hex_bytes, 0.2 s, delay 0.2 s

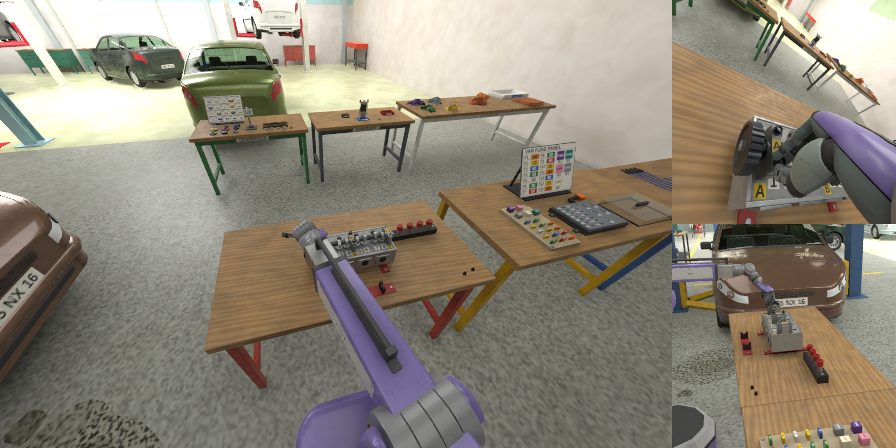R -91 718 657, 0 100 1, 24 0 97, 3, tips 12 39 121, 24 54 121, 6 60 123, -8 28 65, -17 31 57. Base. Camera 905, 0 66 75, 100 0 0

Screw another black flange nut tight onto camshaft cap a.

8028048017FB7FD7E3FFF7F07DE80D80080080080480C806800800800800800800800800800
